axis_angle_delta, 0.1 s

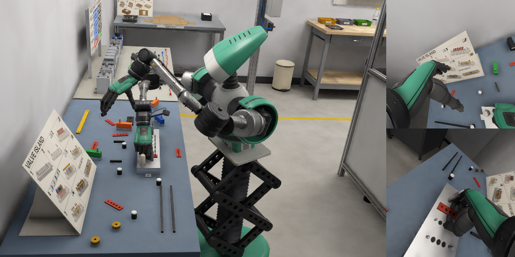R 430 -4 32, -6 1 -100, 32 95 -1, 8, tips 17 31 107, 18 61 108, 6 45 63, -10 43 56, -22 42 51. L 569 54 302, 0 0 -100, -100 0 0, 96, tips 15 12 123, 21 -106 124, 4 -106 125, -13 -107 122, -28 -104 102. Base. Camera 925 1389 897, -40 -80 -44, -91 42 7

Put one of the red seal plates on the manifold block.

right position: -0.1 0.1 0.0; rotation: -0.43 -0.74 0.52 0.6; gripper: 0.0; thumb: -0.1 0.2 -0.1; index: 0.0 -0.3 -0.1; middle: 0.0 0.0 0.0; ring: 0.0 0.0 0.0; little: 0.0 0.0 0.0
left position: 0.0 0.0 0.0
base: 0.0 0.0 0.0
